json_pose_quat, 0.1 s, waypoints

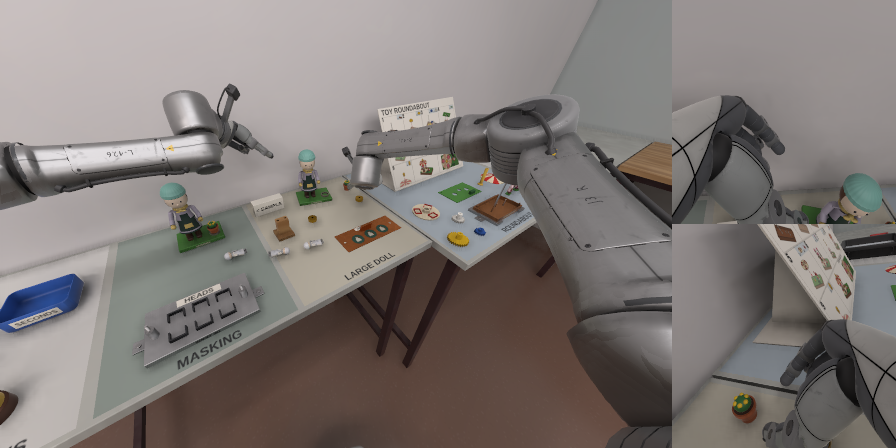R 871 -181 51, 62 34 -71, 47 -88 0, 27, tips 14 21 134, 16 81 135, 6 47 80, -11 43 72. L 813 112 216, 36 -65 -67, -86 -50 3, 44, tips 12 -9 134, 16 -92 135, 7 -47 80, -11 -43 71. Base. Camera 142 -10 463, 77 -10 -63, -13 -99 0
{"right": {"position": [0.871, -0.181, 0.051], "rotation": [0.094, -0.897, -0.226, -0.368], "gripper": 0.027, "thumb": [0.014, 0.021, 0.134], "index": [0.016, 0.081, 0.135], "middle": [0.006, 0.047, 0.080], "ring": [-0.011, 0.043, 0.072]}, "left": {"position": [0.813, 0.112, 0.216], "rotation": [0.214, 0.795, -0.451, 0.345], "gripper": 0.044, "thumb": [0.012, -0.009, 0.134], "index": [0.016, -0.092, 0.135], "middle": [0.007, -0.047, 0.080], "ring": [-0.011, -0.043, 0.071]}, "base": [0.000, 0.000, 0.000]}

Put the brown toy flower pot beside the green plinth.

{"right": {"position": [0.871, -0.182, 0.051], "rotation": [0.098, -0.894, -0.231, -0.371], "gripper": 0.028, "thumb": [0.013, 0.020, 0.134], "index": [0.017, 0.081, 0.135], "middle": [0.006, 0.047, 0.081]}, "left": {"position": [0.796, 0.140, 0.224], "rotation": [0.217, 0.794, -0.447, 0.350], "thumb": [0.011, -0.010, 0.134]}, "base": [0.000, 0.001, -0.001]}
